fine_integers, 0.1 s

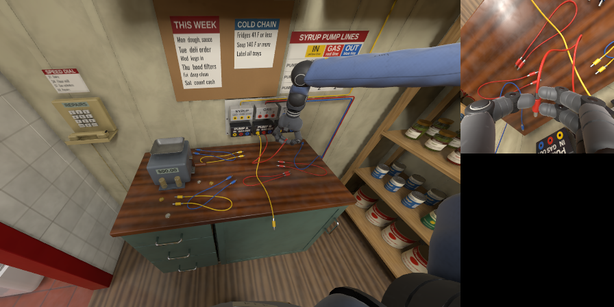R 771 -402 1100, 12 -8 -99, 68 73 3, 5, tips 0 -15 158, 15 11 160, -15 14 160. Base. Camera 141 -19 1603, 75 -10 -65, -13 -99 0
77116,-40184,109955,11011,27890,-380,489,0,-1506,15835,1517,1079,15958,-1517,1387,16028,0,0,0

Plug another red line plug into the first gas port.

80483,-35734,112991,7007,29125,-197,0,0,255,14680,1517,-407,15056,-1517,-293,15111,1,1,5
